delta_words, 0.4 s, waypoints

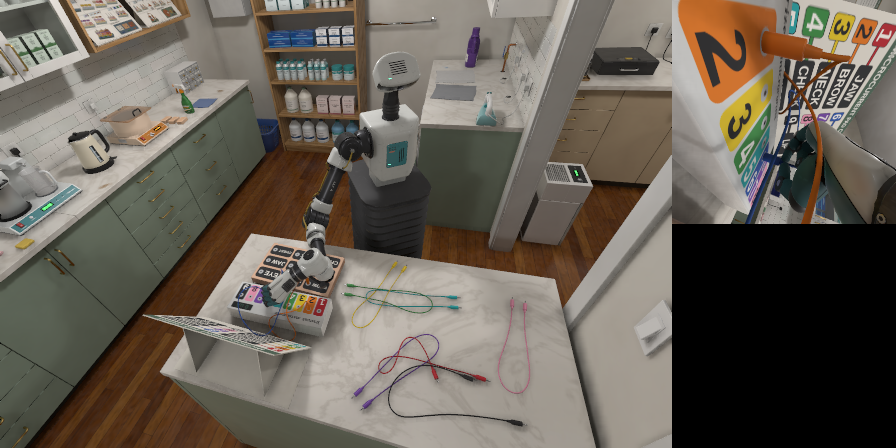R -338 927 657, -85 47 24, -28 -1 -96, 0, tips 17 39 106, 19 54 108, 7 45 63, -10 43 56, -22 42 51. Base. Camera 1898, -6 68 73, 100 9 0

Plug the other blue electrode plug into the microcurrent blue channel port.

R down 3 away 1 tipright 1 open 1t503514491i503485490m500500500r500499500l501499501 B500500500
